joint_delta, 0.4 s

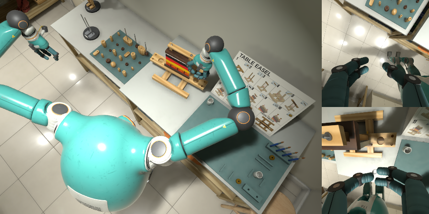R joints 114 81 -72 94 -65 95 -34, 500 -261 247, -4 18 -98, -23 -96 -17, 3, tips 0 -12 129, 12 11 131, -12 6 129. L joints 81 121 -36 110 -59 104 -67, 341 441 302, 0 0 -100, 0 -100 0, 30, tips 0 25 146, 12 -23 147, -12 -23 147. Torso joints 417. Base. Camera -25 -278 1102, 33 13 -93, 32 -95 -2

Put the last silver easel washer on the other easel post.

R575316488349452544614498t500502499i500495497m500500500 L500501499500501499499499t500501500i500500500m500500500
